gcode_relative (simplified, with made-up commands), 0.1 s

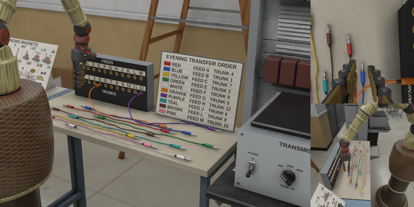R 616 282 134, -4 13 -99, 99 12 -2, 22. Base. Camera -649 -1320 803, 70 61 -36, 65 -76 -1

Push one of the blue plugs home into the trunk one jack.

G91 G1 X0.9 Y-5.3 Z-10.5 A-0.1 B0.1 C-0.2 S21.8
